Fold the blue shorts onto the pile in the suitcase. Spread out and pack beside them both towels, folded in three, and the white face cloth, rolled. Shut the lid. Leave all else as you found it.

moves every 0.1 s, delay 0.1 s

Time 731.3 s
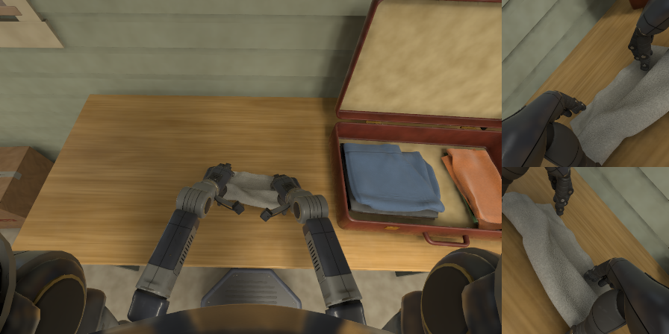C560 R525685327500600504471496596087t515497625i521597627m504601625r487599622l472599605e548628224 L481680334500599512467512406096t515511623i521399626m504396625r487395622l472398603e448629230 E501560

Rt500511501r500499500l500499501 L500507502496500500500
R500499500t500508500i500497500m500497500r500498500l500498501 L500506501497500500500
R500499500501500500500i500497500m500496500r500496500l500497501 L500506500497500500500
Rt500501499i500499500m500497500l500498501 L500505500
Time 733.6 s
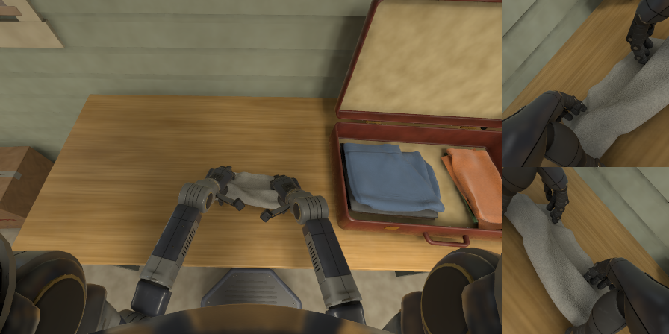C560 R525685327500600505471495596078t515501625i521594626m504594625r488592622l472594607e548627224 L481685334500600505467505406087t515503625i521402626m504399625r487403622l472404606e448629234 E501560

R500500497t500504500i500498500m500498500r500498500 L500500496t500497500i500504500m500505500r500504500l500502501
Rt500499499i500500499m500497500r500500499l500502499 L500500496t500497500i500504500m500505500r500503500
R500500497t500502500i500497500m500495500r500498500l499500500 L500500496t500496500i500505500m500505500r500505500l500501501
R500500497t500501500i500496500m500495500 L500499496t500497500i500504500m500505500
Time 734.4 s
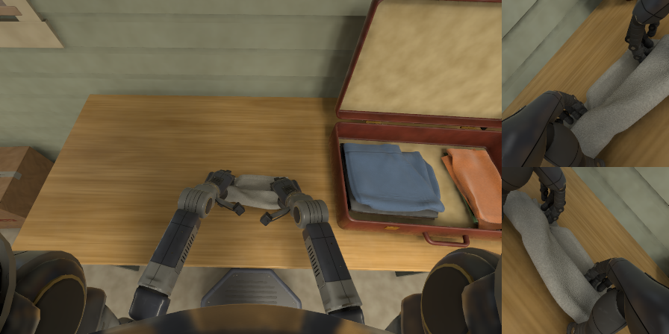C560 R525685325500600506471494596065t515508625i521588626m504589625r488586621l473585610e547627222 L481685331500600506467506406071t515497625i521411625m504410625r487412622l473410609e448629231 E501560

R500500497t501512498i500492499m500494499r500495500l499499499 L500499495t500493500i500505500m500505500r500505500l500505500
R499500496t500510498i500492499m500492499r500493500l499496498 L500500494t500492500i500505500m500505500r500504500
R499499496501500500500t500509498i500492499m500492499r500492500l499495498 L500500494501500500500i500505500m500505500r500505500l500504500
R500499496t500507499i500493500m500493500r500493500l500495498 L500500494i500505500m500505500r500504500l500503500
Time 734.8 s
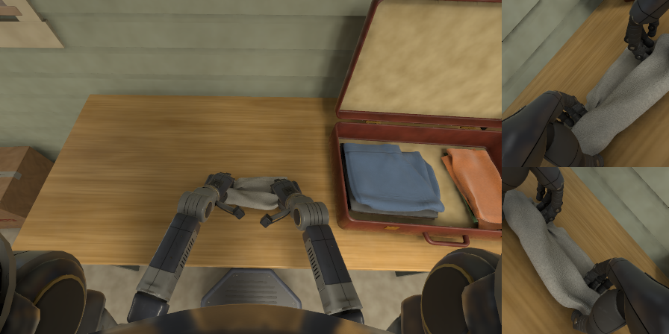C560 R525685324500600507471493595038t516526623i521577625m504580625r488579622l473579611e547626220 L481685329500600507467506406056t515489625i521418625m504418625r488418622l473417609e448628227 E501560

R500500497501500500500t500505500i500494500m500495500r500494500l500496499 L501499494501500500500t500497500i500505500m500505500r500505500l500504500
R499500497501500500500t500504500i500495500m500495500r500495500l500496500 L501499494501500500500t500497500i500505500m500505500l500504500
R500500496501500500500t500504500i500495500m500496500r500495500l500496500 L500500495501500500500t500496500i500505500m500505500r500505500l500504500
R500499496502500500500t500502500m500496500r500496500l500496500 L500500495502500500500t500496500i500504500m500504500l500503500
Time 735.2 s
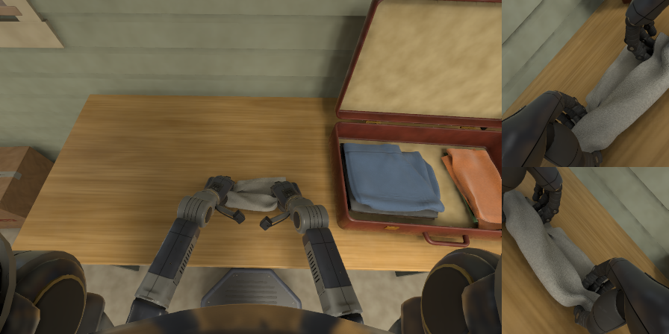C560 R525685323500600509471492595026t516532622i521571625m504574624r488572622l473574609e546625219 L481685327500600508467508406048t515486625i521423625m504423625r488423622l473421609e448627225 E501560

R500500497t500502500r500496500l500496500 L500500495t500495500i500505500m500505500r500504500l500504500
R500500497501500500500m500497500r500496500l500496500 L500500495501500500500t500495500
R500500497501500500500i500497500m500497500 L500499495501500500500t500495500i500505500m500504500r500504500l500504500
R500500497t500504499i500496499m500497500l500498500 L500499496502500500500t500497500i500501500m500501500l500504500
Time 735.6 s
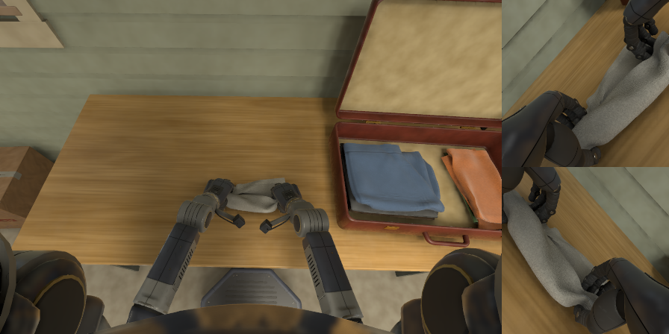C560 R525685322500599511471490595023t516532623i521569625m504571625r488567622l473569609e546625217 L481685325500599510467510406036t515480625i521429626m504429625r488428622l473426609e448626222 E501560

R500500497501500500500t500506499i500495499m500497500r500499500 L500500496t500493498i500504499m500502499r500507500l500507500
R500500497502500500500t500508498i500494499m500496499r500498500l500498500 L500500496501500500500t500488497i500507498m500504499r500506500l500506500
R500500497t500508498 L500499497t501486497i500509499m500505499
R500500497t500507498i500494499m500496499r500498500l500498500 L500500497501500500500i500506499r500502500
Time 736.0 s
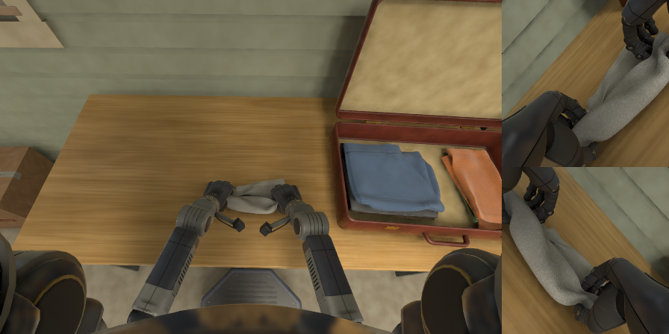C560 R525685321500599513471488595018t517535623i521567625m504568625r488565622l472567609e545624215 L481685324500599512467512406026t516473623i521433625m504431625r488434622l473433609e448626221 E501560

R500500498501500500500 L500500497t500493498i500504499m500503499r500503500l500502500
R500500498t500506499r500498500 L500500497501500500500t500494499i500504499m500504500r500504500l500503500
Ri500494499m500497500l500499500 L500500497l500503500
Rt500506498 Li500504499l500503500
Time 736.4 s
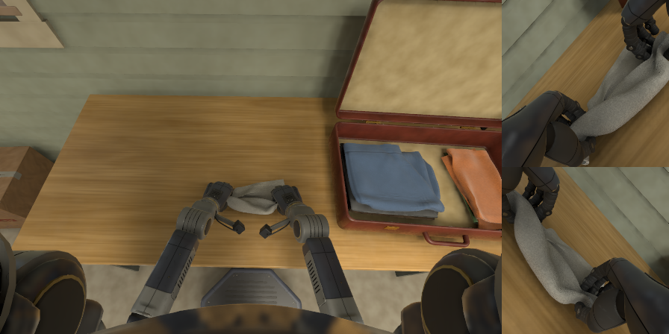C560 R525685321500599514471487595014t517537622i521566625m504566624r488563622l472565609e545623214 L481685323500599514467513406013t516464622i521438624m504435624r488438622l472436609e448625219 E501560

Rr500498500l500498500 Lm500504499r500503500l500503500
Rt499503499i500496499l500498500 Lt499499500i500503500m500503499
Rt499500500i500497499m500499500 Lt499501501i500501501
Rt499499501i500498500 Lt499502501m500502500l500501500
Rt499499501 Lt499502501r500502500l500502500
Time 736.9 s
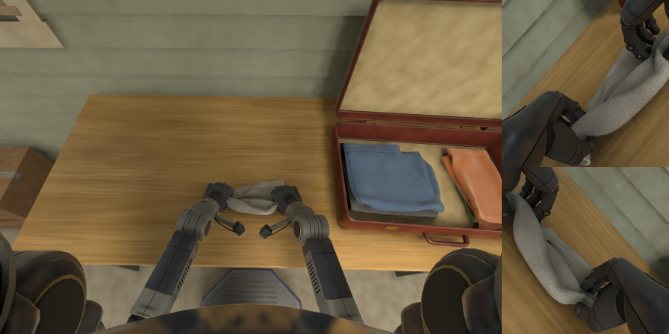C560 R525685321500599514471487595015t517536623i521565625m504565625r488561622l472563609e545623214 L481685323500599514467513406012t516466623i521439625m504437625r488441622l472440609e448625219 E501560

Rt499499501i500498500
Rr500499500l500499500 Lt499501500m500502500r500502500l500502500
Rt499499500r500498500 Lr500502499
L500500499t499501500
Ri500499500 L499500498
R501500498
Rt499500500 L498500498
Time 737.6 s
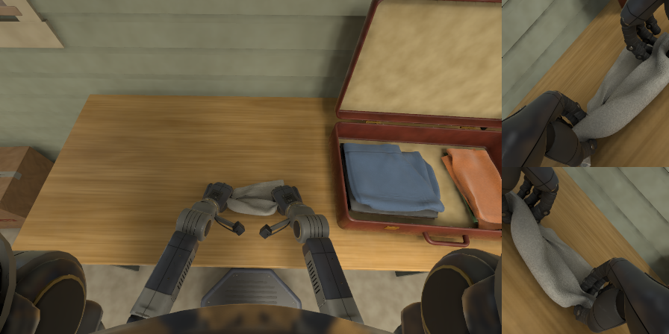C560 R525685321500599514471487595018t516533624i521566626m504565625r488560622l472562609e545623214 L481685323500599514467513406015t515469624i521440625m504438625r487444621l472442609e448625219 E501560

R501500499 L498500498
R502500499 L498500498
L498500498
R502500499 L498500498
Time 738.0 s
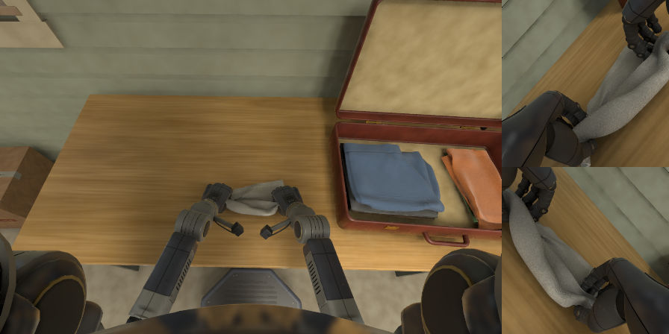C560 R525685320500599514471487595018t515532624i521566626m504565625r488560622l472562609e545623214 L480685322500599514467513406015t515469624i521439625m504439625r487444621l472442609e448625218 E501560

L498500499
R501500499
L499500500499500500500t500501500i500499500m500499500r500498500l500498500
L500500500498500500500i500498500m500498500r500495500l500494500
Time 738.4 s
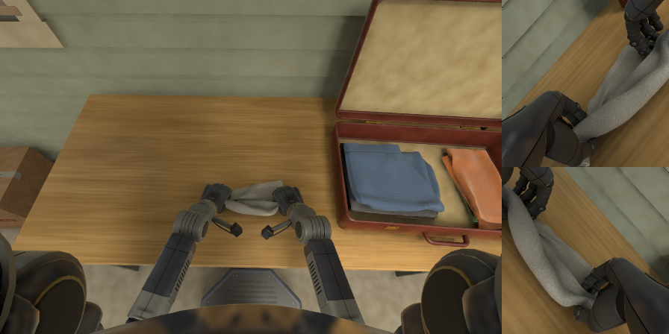C560 R526685320500599514471487595018t515532624i521566626m504565625r488559622l472562609e545623214 L480685322500599514467513406015t515469624i521439625m504439625r487444621l472442609e448625218 E501560

L500500502498500500500t500509501i500490501m500490500r500489500l500485500
L501500503497500500500t499502501i500496501m500497500r500492500l501493500
L501500504497500500500t499509500i500488500m500491500r500490500l501490500
L501500504497500500500t500500499i501496500m500499500r500497500l500498500
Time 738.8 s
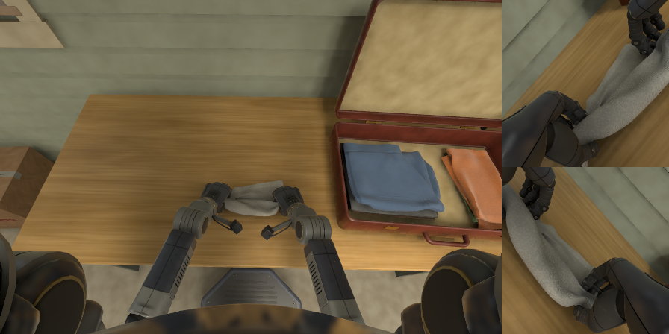C560 R526685320500599514471487595018t515532624i521566626m504565625r488559622l472562609e545623214 L480685323500599510467510406027t515474625i521433626m504432625r487435621l472431610e448625220 E501560

L501500505497500500500t500508500i501487499m500492500r500490500l500491500
L502500505496500500500t500501500i500494500m500499500r500497500l500498500
L502500504t500509500i500486499m500491500r500490500l500490499
L501500504498500500500t500502500i500493500m500496500r500498500l500496500
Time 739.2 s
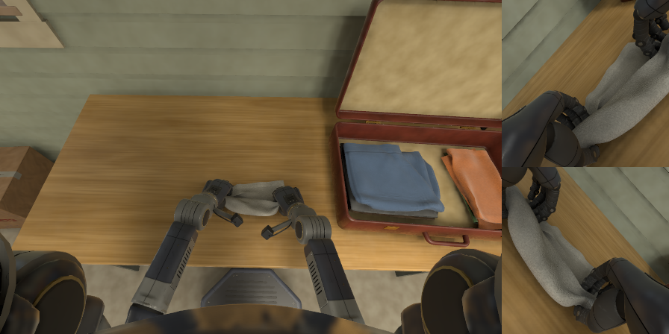C560 R526685320500599514471487595018t515532624i521566626m504565625r488559622l472562609e545623214 L480685325500600505467505406040t515480625i521423625m504427625r487426621l473424610e448627224 E501560

L501500503t500510500i500487499m500487500r500491500l500491500
L500500503t500503500i500494500m500493500r500498500l500494500
L500500503t500510500i500492500m500490500r500490500l500492499
L501500503499500501500t500504500i500503501m500499500r500496500l500498500
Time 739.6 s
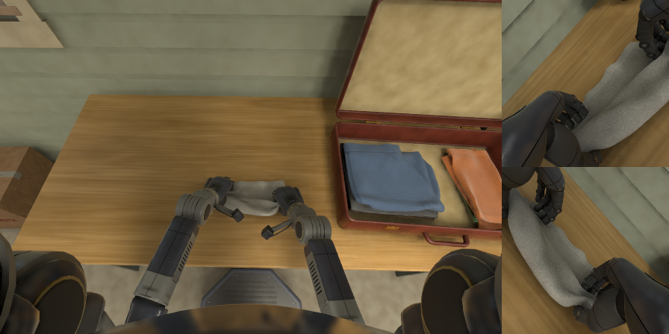C560 R526685320500599514471487595018t515532624i521566626m504565625r488559622l472562609e545623214 L481685326500600503467503406059t515487625i521411625m504416626r487419622l472415610e448628227 E501560

L501500502t500511500i500497501m500493500r500489500l500495499
L501499502t500504500i500502501m500499500r500496500l500498500
L500499502t500511500i500493500m500491500r500490500l500491497
L500500502t500505500i500497500m500496500r500496500l500496498
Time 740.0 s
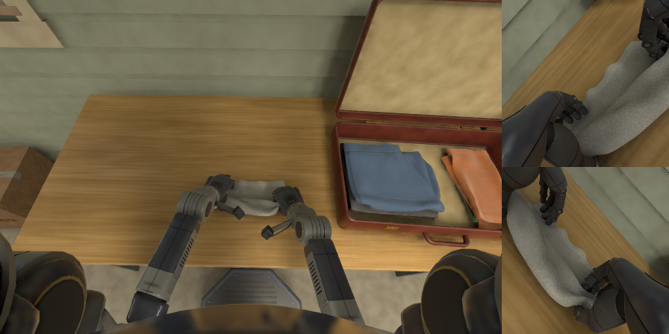C560 R526685320500599514471487595018t515532624i521566626m504565625r488559622l472562609e545623213 L481685328499600502467502405072t515496625i521409626m504410626r487409622l472409609e448628229 E501560

L500500501499500499500t500511499i500490499m500489499r500489500l500491496
L501499501t500504500i500495500m500495500r500496500l500496498
L500499501t500508499i500492499m500491500r500492500l500494497
L500500501i500496499
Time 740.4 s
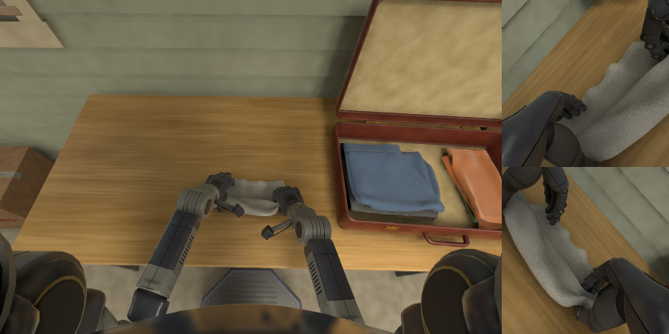C560 R526685320500599514471487595018t515532624i521566626m504565625r488559622l472562609e545623214 L481685329500600501467501405092t515507624i521400625m504400625r487400622l472400605e448629230 E501560

hold
hold
hold
Rt499500500
R501500500499500500500t500498500i500500499m500501500r500503500l500503500
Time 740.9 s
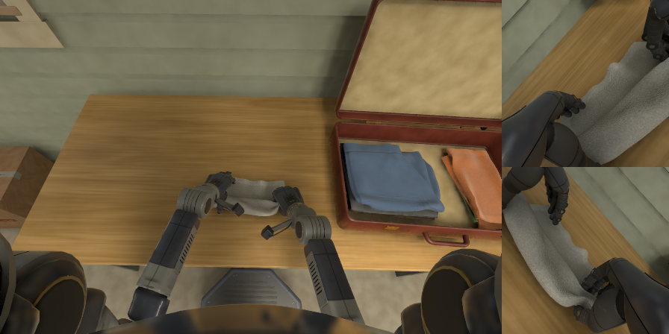C560 R526685320500599514471487595018t515532624i521566626m504565625r488559622l472562609e545623214 L481685329500600501467501405096t515511623i521396624m504396626r487395622l472397603e448629231 E501560

R501500501t500495500i500502499m500503500r500508500l500507500
R501500501498500500500t500494500i500502500r500509500l500508500
R501500501498500500500t500491500i500506500m500506500r500509500l500509500
R501500502498500500500i500504500m500504500l500505500
